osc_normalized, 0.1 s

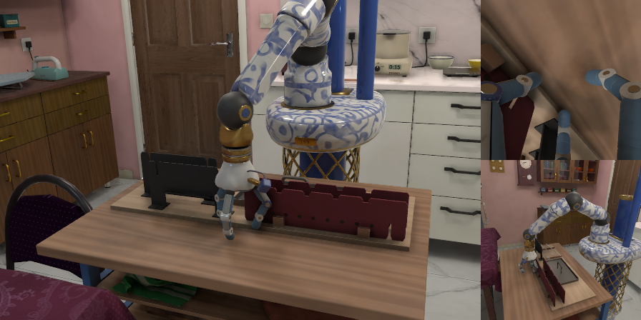R 588 -17 21, 2 0 -100, 49 -87 1, 65, tips 0 -36 145, 37 21 146, -34 26 146. Base. Camera 1451 349 482, -88 -36 -32, -37 93 -4

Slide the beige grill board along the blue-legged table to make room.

[-0.077, 0.000, 0.000, 0.000, 0.000, 0.000, -0.02, 0.000, -0.008, 0.000, 0.000, 0.000, 0.000, 0.000, 0.000, 0.000, -0.001, -0.001, -0.001]
